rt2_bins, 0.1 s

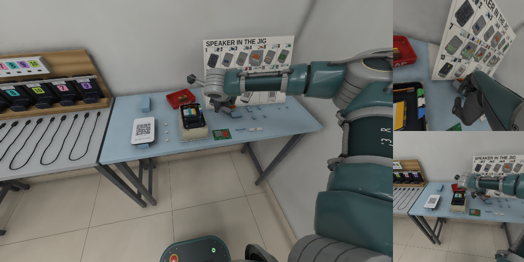R 592 -205 63, 3 -2 -100, 75 -66 4, 2, tips 17 34 106, 18 60 108, 6 44 74, -10 40 66, -21 39 59. Base. Camera 129 -17 497, 63 -11 -77, -18 -98 0

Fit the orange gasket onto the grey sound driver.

0 128 128 127 128 128 128 248 128 129 128 128 128 128 128 128 128 128 128 128 128 128 128 128 128 128
